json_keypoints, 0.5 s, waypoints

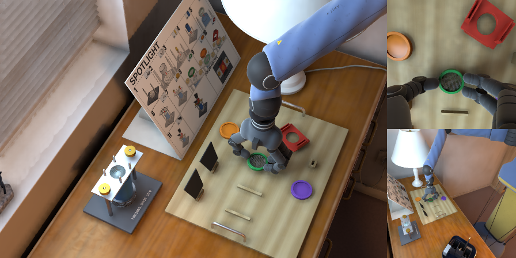R 621 -506 783, 0 0 -100, -100 5 0, 46, tips 0 -36 160, 15 32 160, -15 32 160. Base. Camera 406 408 2222, 24 -53 -81, -92 -39 -1
{"arm": {"points": [621.4, -506.3, 903.1, 653.8, -508.0, 783.0, 588.1, -504.9, 783.2], "thumb": [0.0, -36.1, 159.9], "index": [15.2, 32.2, 160.2], "middle": [-15.2, 32.3, 160.1]}, "base": [0.0, 0.0, 0.000]}

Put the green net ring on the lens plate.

{"arm": {"points": [621.5, -506.5, 922.2, 646.3, -508.0, 802.1, 595.4, -505.5, 802.3], "thumb": [0.0, -30.3, 157.3], "index": [15.2, 27.9, 158.4], "middle": [-15.2, 27.3, 159.2]}}
